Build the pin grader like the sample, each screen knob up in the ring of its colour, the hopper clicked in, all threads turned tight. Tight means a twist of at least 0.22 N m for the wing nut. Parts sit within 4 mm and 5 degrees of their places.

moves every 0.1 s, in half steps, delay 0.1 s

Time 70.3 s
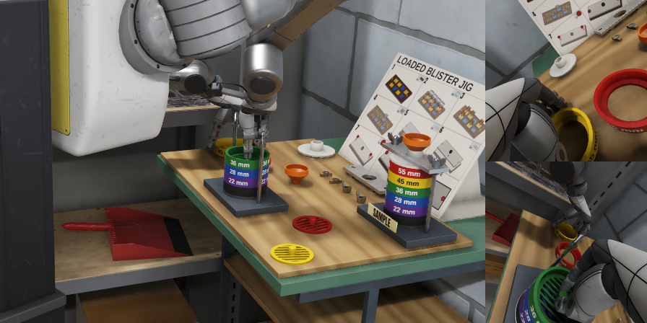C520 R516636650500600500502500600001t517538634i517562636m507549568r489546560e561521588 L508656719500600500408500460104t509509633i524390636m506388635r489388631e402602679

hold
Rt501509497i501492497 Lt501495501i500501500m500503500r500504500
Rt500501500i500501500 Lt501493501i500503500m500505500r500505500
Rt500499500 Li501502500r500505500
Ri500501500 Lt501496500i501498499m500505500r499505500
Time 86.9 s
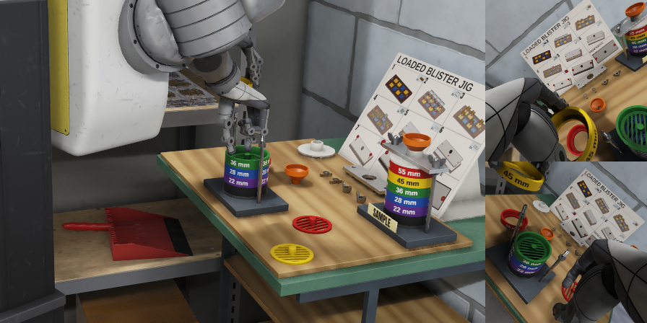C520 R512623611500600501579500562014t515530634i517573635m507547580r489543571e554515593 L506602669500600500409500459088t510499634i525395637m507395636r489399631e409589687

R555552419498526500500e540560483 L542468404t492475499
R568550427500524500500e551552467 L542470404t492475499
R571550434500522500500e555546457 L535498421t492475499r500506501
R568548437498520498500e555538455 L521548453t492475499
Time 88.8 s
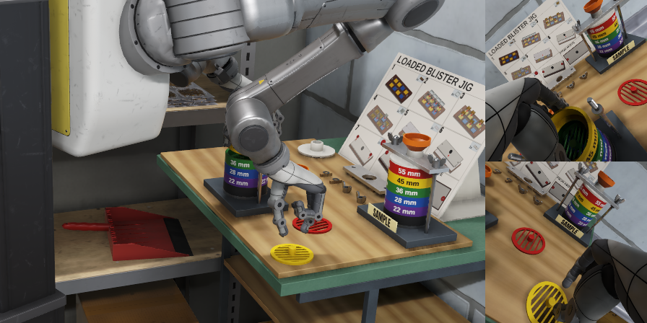C520 R537648585500600500591500541014t515530634i517573635m507547580r489543571e572538579 L516628647500600500409500459088t510499634i525395637m507395636r489398632e419606676

L498498500t492475499
Lt492475499
Lt492475499
R498500498 Lt492475499
R500510498 L494498499498500498500t492475499
R500522500t500505499i500494499m500500499r500500499 L491500503499500496500t492475499
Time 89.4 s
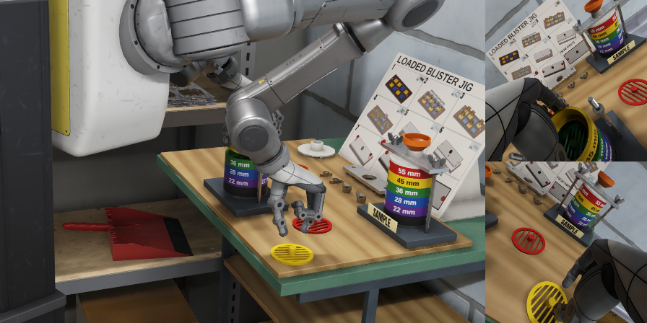C520 R537648585500600500591500541014t515530634i517573635m507547580r489543571e572539579 L516628647500600500409500459088t510499634i525395637m507395636r489398632e418606676

R500530500t500501500i500498500m500501500r500500501 L494506501t492475499
R500532500t500503500i500497500r500500499 L498512500t492475499
R498528498t500508498i501492498m500500498r500501498 L500516500t492475499
R499520496t500498500i500501500m500500501r500501500 L498514498t492475499
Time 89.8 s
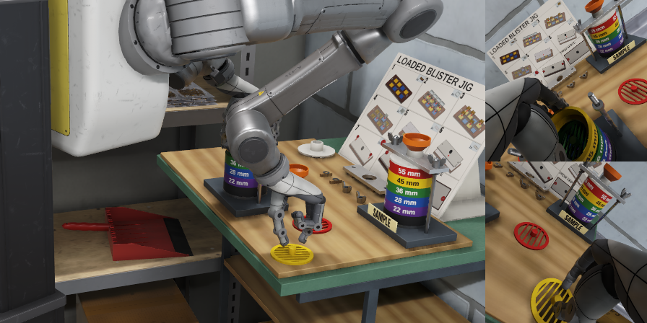C520 R538655585500600500591500541010t516532634i517570635m507547580r489543571e572545579 L515630648502600500409501459088t510499634i525395637m507395636r489398632e415607675

R498510498t499497501i499502501r500500501 L499508496t492475499
L498502498t492475499e499494504
Lt492475499
Lt492475499
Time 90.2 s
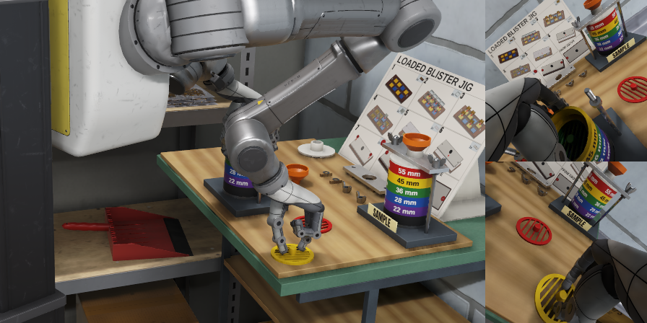C520 R537657585500600500591500541012t515531634i516570636m507547580r489544571e572546579 L515631648502600500409502459088t510499634i525395637m507395636r489398632e415607675

Rt500502500i500497500 Lt494481500i500503501m500510500r501504500
Rt501505500i501494500 Lt498494500i500501500m500503500r500501500
Rt501505500i501493500 Lt500501500i499500500m500499500r500499500
Rt501505500i501493500 Li499500500
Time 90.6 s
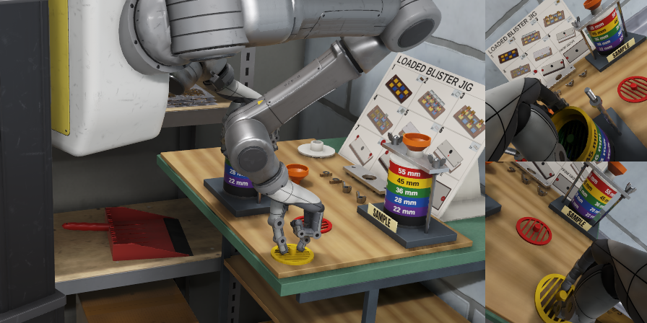C520 R537657585500600500591500541007t516534634i517567636m507547580r489544571e572546579 L515631648502600500409502459089t510500634i526395637m507394636r489398632e415607675

Rt501504500i501494500 Lm500499500r500499500
Rt500502500i500497500 Lt500499500m500499500r500498500
Rt500506498i501493497m500500499r500500499 Lt500502500i500501500m500497500r500497500
Rt501512496i502486495m500500496r500500497 Lt499506500i500499500m500495500r500493500
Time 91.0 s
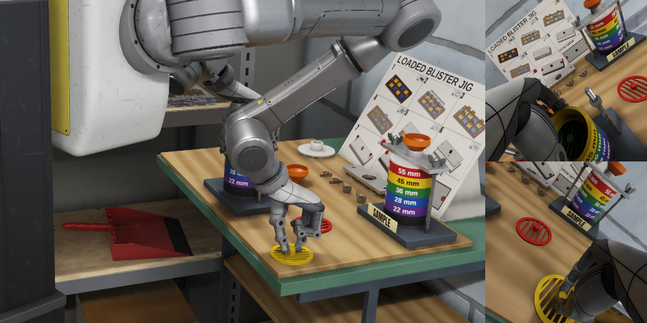C520 R537657585500600500591500541003t516536635i517563637m507547580r489544571e572546579 L515632648502600500409501459092t510502634i525394637m507393636r489396632e415607675

Rt502517494i503482493 Lt499509499i500496499r500492500
Rt502517494i503484493m500500496r500500497 Li500492497
Rt502518494i503483493m500500497r500500497 Lt500502500m499500500
Rt502517494m500500497r500500497 L498496498i500496499
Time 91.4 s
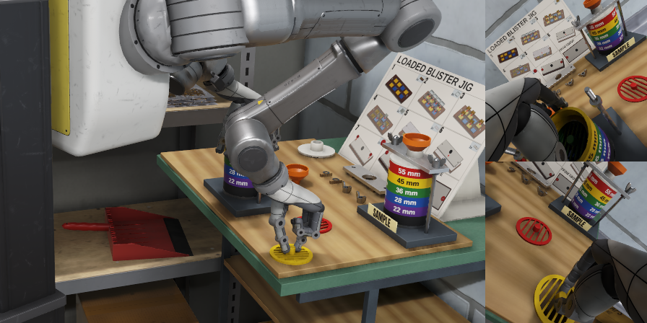C520 R537657585500600500591500541001t516537634i518561635m507547576r489544567e572546579 L515632648502600500409501459104t509511633i525391636m507388636r489388632e415607675

R500496500t502517495m500500497r500500497 L498494498
R503484509t502517495m500500497r500501497 L500494498
R505472519t501517494m500500497r500501497 L500494498
R507462538t502517494m500500497r500501497 L500480502
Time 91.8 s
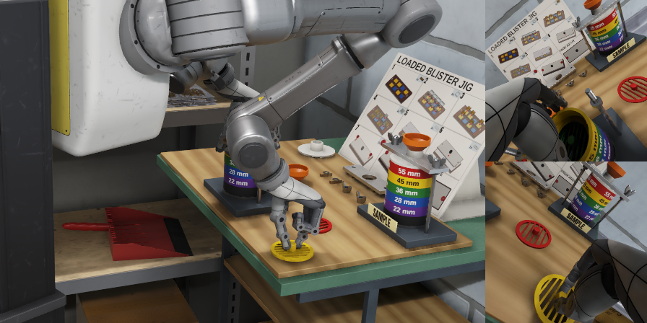C520 R538654588500600500591500541001t516537634i517561635m507548572r489545563e572543579 L515631648502600500409501459104t509510633i525389635m506389636r489388632e415606676

R512454555t502517494m500500497 L499464508
R515448572t501517494m500500497r500501498 L499454526500504500500
R520446583t501517494m500501498 L501450549500506500500i500499500
R520446589t501517494m500501498r500502499e486430499 L503450572500508500500
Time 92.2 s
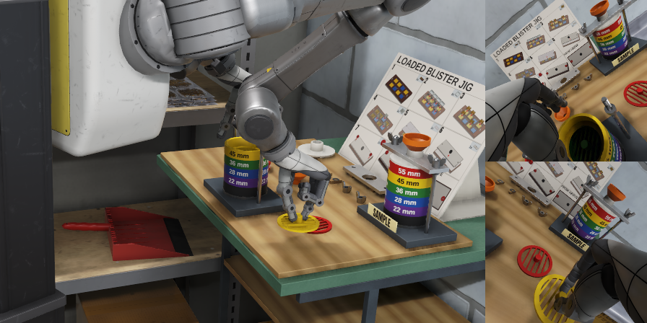C520 R542644603501600500591500541001t516537634i517561635m507548569r489546561e570528579 L516622654502600500408501461104t509510633i525389635m506389636r489388632e415600680

R520446589t501517494e484436501 L507456587500510500500
R520446589t501517494e486446499 L507462597500512500500
R520448591t501517494e486456501 L506472599502512500500
R516448590t501517494 L504492598502512500500
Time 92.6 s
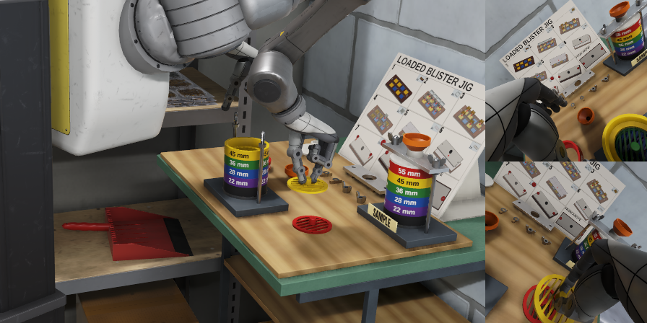C520 R546632623500600499591500541001t516537634i517561635m507549568r489547560e566516580 L517614675501600500405500470104t509510633i525388635m506389636r489388632e410588687

R508446589t501517494 L505514594500514500500
R496446589t501517494 L506546578500512500500
R484446587502500500500t501517494 L504576558502512500500
R467448579t501517494 L501594531502510498500
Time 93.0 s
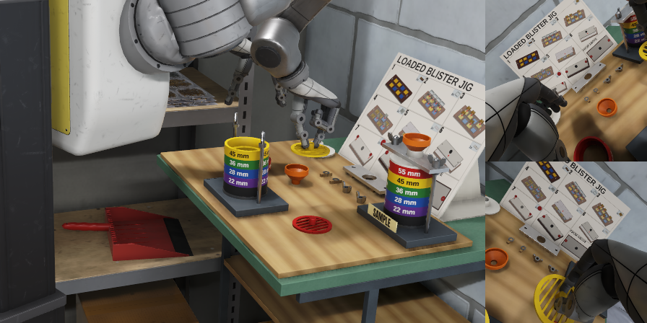C520 R546621643500600499591500541001t516537634i517561635m507549568r489547560e561510584 L519624692500600499402499479104t509510633i525388635m506389636r489388632e407586688

R449450570t501517494 L500596512502508498500
R425462541t501517494i503483494 L498588502502506500500
R406476513t501517494 L499574494
R403496488t501517494 L499552494
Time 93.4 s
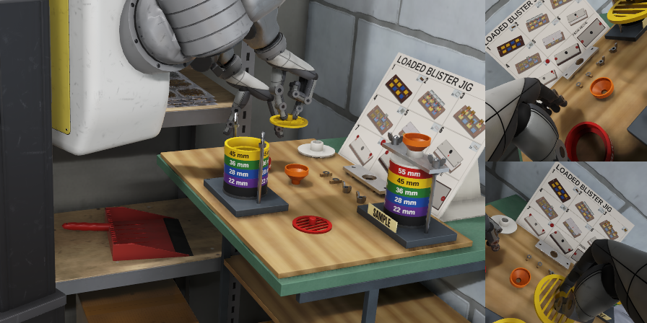C520 R531613654500600500591500541001t516537634i517561636m507549567r489547560e551508592 L519642695500600500401500484104t509510633i525388635m506389636r489388632e406594684

R411516474t501517494e450508540 L499534494
R433534476t501517494 L501516494
R460548485t501517494
R483546491t501517494
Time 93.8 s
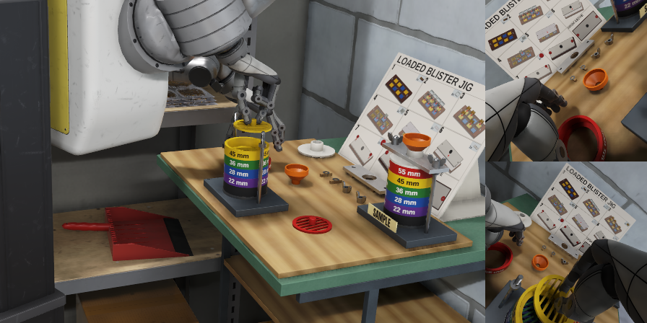C520 R516618650500600500591499541001t516537634i518561636m507549567r489547560e543509598 L518647694500600500401500484104t509510633i525388635m506389636r489388632e406596683

R495532495t501517494
R499516496t501517494
Rt501517494
Rt501517494
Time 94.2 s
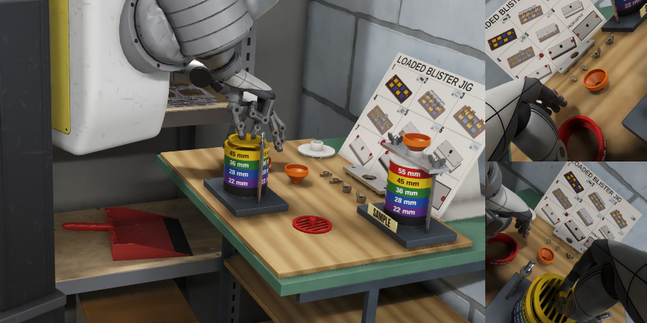C520 R515624650500600500591500541001t516537634i518561636m507549567r489547560e541515601 L519647694500600500401500484104t509510633i525388635m506389636r489388632e406597683

Rt501517494
Rt501517494 L500500498
R502502498t501517494 L500510498
R502504500t501517494 L499520496
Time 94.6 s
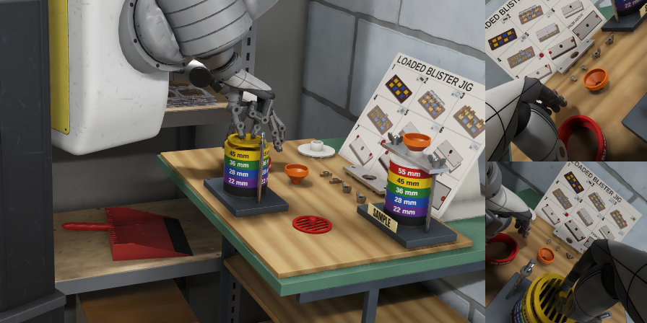C520 R515624650500600500591500541001t516537634i518561636m507549567r489547560e541515601 L519648694500600500401500484104t509510633i525388635m506389636r489388632e406597683

R500510498t501517494 L499528496
R499516496t501517494 L501530496
R499518496t501517494 L500526498
R500518498t501517494 L500518498
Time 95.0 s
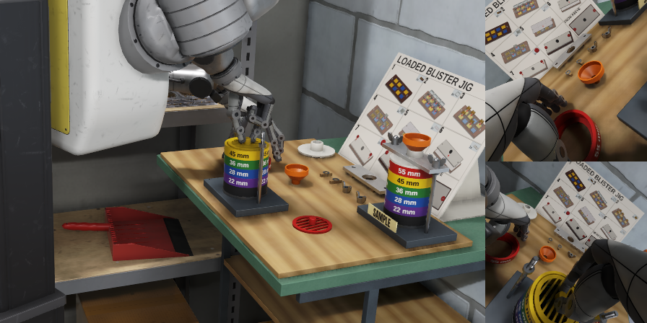C520 R515628650500600500591500541001t516537634i518561636m507549567r489547560e541518602 L519655694500600500401500484104t509510633i525388635m506389636r489388632e406600681

R500516498t501517494 L498510498
R501512496t501517494 L499502496
R499506496500500498500t501517494
Rt501517494
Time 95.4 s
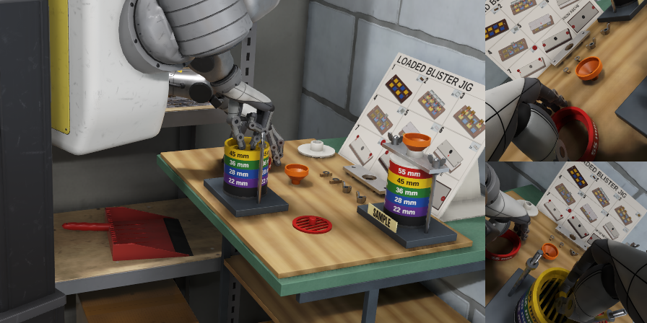C520 R515631650500600500591500541001t516537634i518561636m507549567r489547560e541520603 L519656694500600500401500484104t509510633i525388635m506389636r489388632e406601680

Rt501517494
Rt501517494 L500498498
Rt501517494
Rt501517494
Rt501517494
Rt501517494
Rt501517494
Rt502517494
Rt502517494
Rt502517494
Rt500509498i501491497 Lt501495501i500504501m500502500r500503500
R500496498t500499500i500499500 Lt501494501i500506501m500504500r500504500
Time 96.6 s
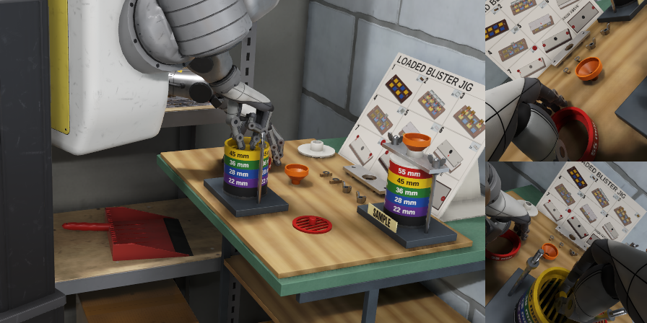C520 R515631650501600500591499541002t516537634i517561636m507549567r489547560e540520603 L519656694500600500401500484103t509509633i525389635m506389636r489389632e406601680

Ri500501500 Lr500504500
R501496496 Lt501497500i500503500m500504500r500504500
Rt500500499i500501500 L501498496t500497499i500503499m500504499r500504500
Ri500501500 Lm500504500r500504500
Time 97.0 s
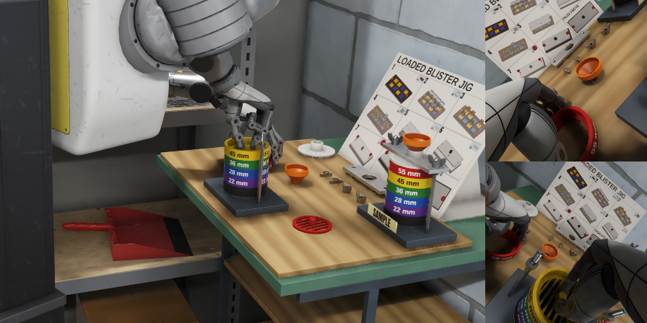C520 R515630650501600500591499541005t516535634i517563636m507549567r489547560e540519603 L519656694500600500401500484092t510503634i525395636m506394636r489394632e406601680

Rt499496500i499505500m500500501 Lt500501500i500503500m500499500r500504500
Rt499492500i499510499m500500502r500498505 Li500505500m500499500r500504500
Rt499493500i499508499m500498508 L500496498i500506500r500504500
Rt499497500m500499505r500499506 Lt500494501i500502500m500501500
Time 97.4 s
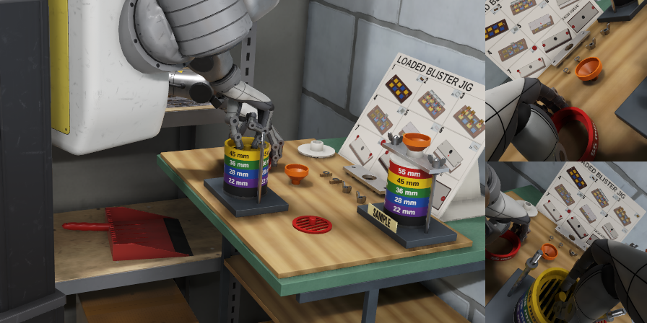C520 R515630650501600500591499541015t515529634i517571635m507548570r489545564e540519603 L519656694500600500401500484092t510505634i525400635m506394635r489399632e407601680

Rt500501500m499499508r500499506 Lt501482501i500504501m500504500
R500488498r500499505 L501488496t501472501i499510501m500507500
R500472498m500500506r500498504 L501470496t501473500i499515501m500507500r500504500
R503452496500494500500i500499500m500500502r500499502 L498448498t500475500i499517501m500509500
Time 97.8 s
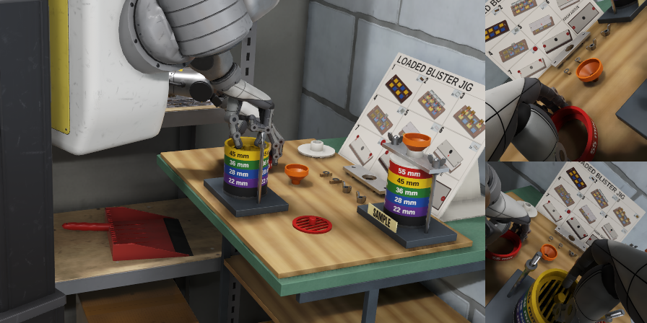C520 R515628650501600500591499541014t515529634i516573635m507547578r489544570e541517602 L519654694500600500401500484087t510499634i525398635m506395635r489399631e406600681

R509436496500486500500m500500502 L498428498t500476500
R531438496500478500500 L501412496t500476500r500505500
R560454497500470502500 L501400492t500475500r500505500
R576482496500466502500 L501394484t500475500
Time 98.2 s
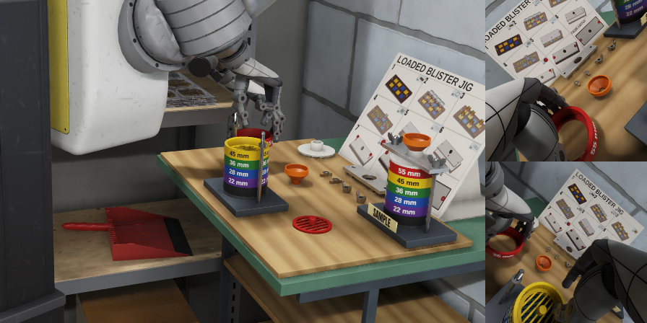C520 R522616650501600500584500555013t515530634i516572635m507546580r489543571e548507594 L519636694500600500401500484087t510500634i526399636m506396635r489400631e406592685

R580512494500466500500 L501396472t500475500r500505500e508450526
R575532491500466500500 L498402455t500475500e508454522
R566540485502466500500 L495408440t500475500
R558542474502466500500 L494422422t500474500i498515501r500505500
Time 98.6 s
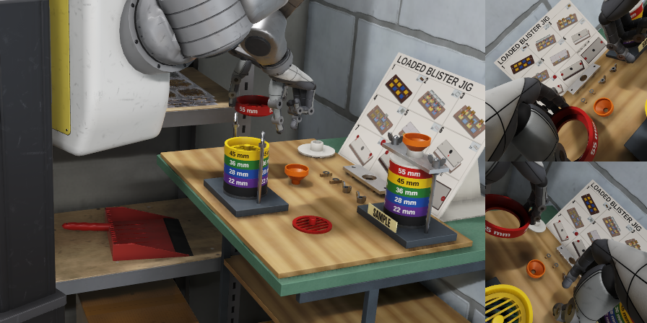C520 R538622649500600500567500575013t515530634i516572635m507546580r489543571e561509583 L518615685500600500401500483087t510500634i526399636m506396635r489400631e407582690

R548546458502466500500e546522458 L492440407t500474500
R539546442502466500500 L494454397t500474500
R527544430500466500500 L493466393t500474500r500506501
R518546422500466500500 L493472391t500474500
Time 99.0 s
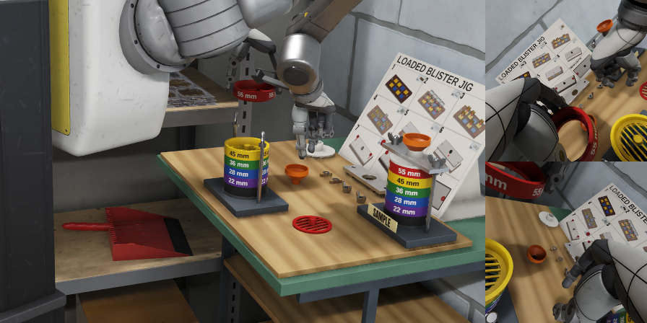C520 R547632637500600500545500589013t515530634i516572635m507546580r489543571e571514573 L516604665500600501401501483087t510500634i525399636m506396635r489400631e412582690

R511550417500468500500 L493476391t499474500
R508550424500476500500e553558434 L496506412t499474500r501504500
R507548440500488500500e548566438 L499556451t499474500
R505542460500496500500e536562450 L499584484t499474500
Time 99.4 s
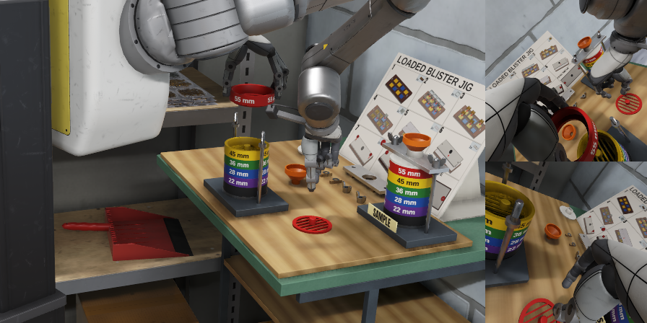C520 R549643622500600500528500596013t515530634i516572635m507546580r489543571e582525559 L516607647500600501401500483087t510500634i525399636m506396635r489400631e419587687

R502534480500498500500e519550473 L496582497t499475500
R497522493e508532491 L496564499t499475500
L496544499t499475500r500505500
L498524498t499474500
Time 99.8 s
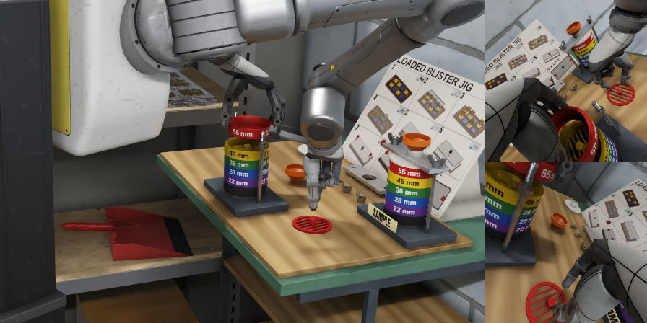C520 R549648619500600500527500596013t515530634i516572635m507546580r489543571e584532555 L515621647500600500401500484087t510500634i525399636m506396635r489400631e416595684

L498510498t499474500m501507500
Lt499474500
Lt498475500
Lt498475500
Lt498475500
Lt498474500
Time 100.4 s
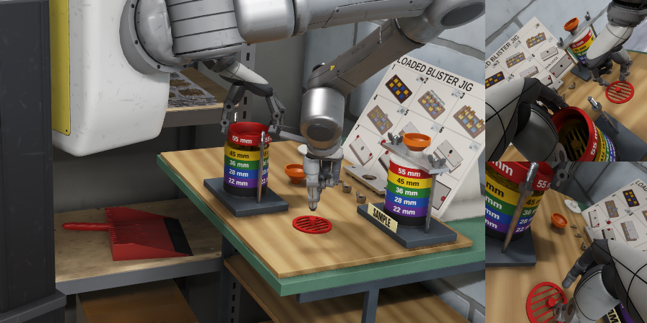C520 R549648619500600500527500596013t515530634i516572635m507546580r489543571e585532555 L515623647500600500401500484087t510500634i525399636m507396635r489400631e415597683

R498498500 L496498499t498474500
Lt498475500r501505500
Lt498475500
Lt498475499
Lt498475499
R498500498 Lt498474500m500507500
R498510498t500502500i500498500 L496500499t498474500
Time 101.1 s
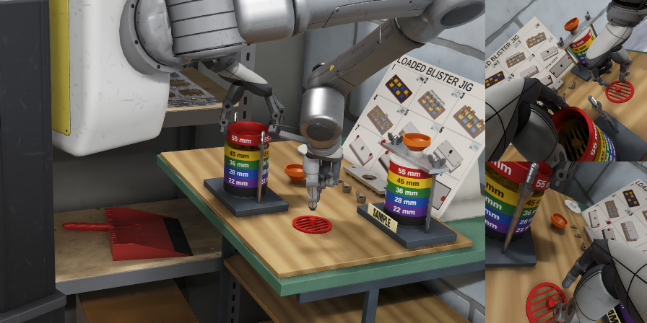C520 R549648620500600500527500596013t515530634i516572635m507546580r489543571e584532555 L515623647500600500401500484087t510501634i525399636m507396635r489400631e414597683

R498522500t501509498i501491498m500501498r500500498 L494504501t498474500
R498530498t500501500i500498500m500501500r500500501 L496508499t498474500
R500532498t500506499i500493499m500500499r500500499 L498512500t498474500
R498528498t499496501i499504501m500500502r500500501 L498512498t498474500
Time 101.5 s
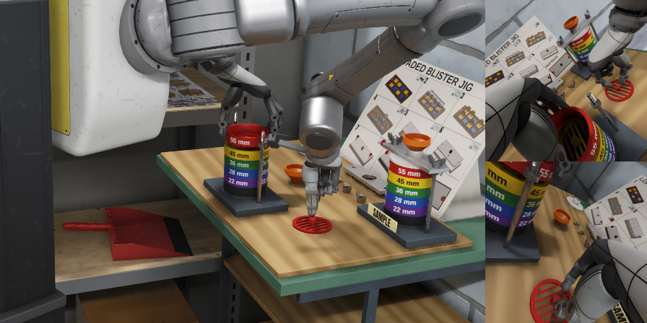C520 R549654620500600500527500596007t516534633i517568635m507547579r489543571e585538556 L515625648500600500401500484087t510501634i525399636m507396635r489400631e413598682

R498520498 L498510498t498474500
R498510498 L498504498t498474500
Lt498474500
Lt498474500
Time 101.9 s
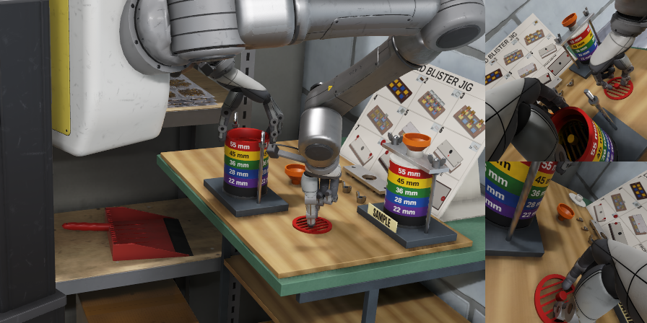C520 R549657619500600500527500596011t515531634i516570635m507547581r489543571e585541556 L515626648500600500401500484087t510501634i525399636m507396635r489400631e412598682

Lt498474500
Rt500501500i500499500 Lt498480500i499511500m500505500r500504500
Rt500504500i500496500 Lt499493500i500504500m500502500r500501500
Lt500501500i500499500m500499500r500499500
Rt500504500i500496500
Rt500503500i500496500 Lt500501500i500499500m500499500r500499500
Rt500503500i500496500 Li500499500m500499500r500499500
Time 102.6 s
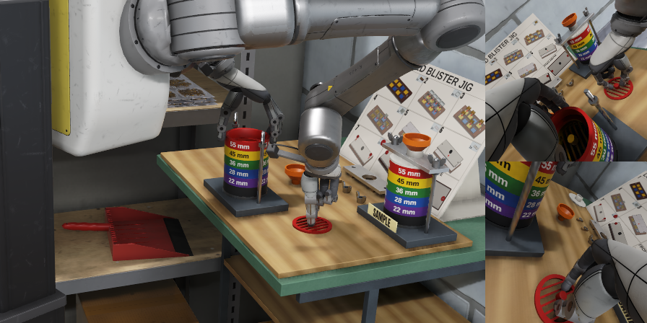C520 R549657619500600500527500596005t516535634i517566635m507547581r489543571e585541556 L515626648500600500401500484091t510503633i526398635m507395635r489399631e412598682

Rt501503500i501496500 Lt500502500i500497500m500497500r500497500
Rt500499500i500499500 Lt499506500i499493500m500494500r500492500
Rt500505498i501494498m500500499r500500499 Lt499506500m500494500r500490500
Rt501512496i502488495m500500496r500500497 Li499495500
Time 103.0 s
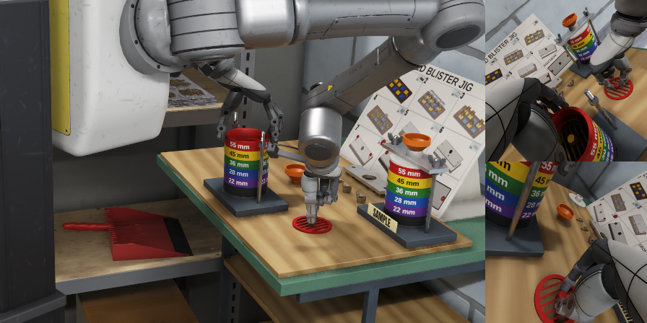C520 R549657619500600500527500596003t516536634i517564636m507547581r489543571e585541556 L514626648500600500401500484097t509506633i526394635m507392635r489395631e413598682

Rt502517494i503484494 Li500498500m500499500
Rt501516495m500500496r500500497
Rt501516495i502486495m500500497r500500497
Rt501515495m500500497r500500497
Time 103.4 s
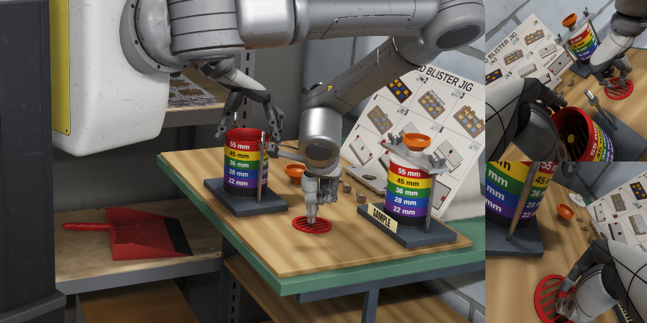C520 R549657619500600500527500596001t516538633i518562635m507547576r489543568e585541556 L515626648500600500401500484104t509510633i525388635m507388635r489388631e413598682

R498496500t501515495m500500497r500500497 L498496498
R497482506t501515495m500500497r500501497 L498494498
R495466515t501515495m500500497r500501497 L498492500
R493450529t501515495m500500497r500501497 L498480500
